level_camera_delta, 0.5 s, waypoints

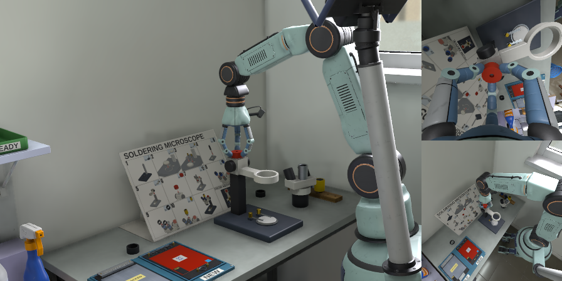R 66 443 1635, 0 100 0, -12 0 -99, 31, tips 0 -23 145, 20 12 146, -20 12 146. Base. Camera 673, -1 24 97, 100 4 0

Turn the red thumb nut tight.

R500501500500590500485t500528485i467481476m534479475 B500500500
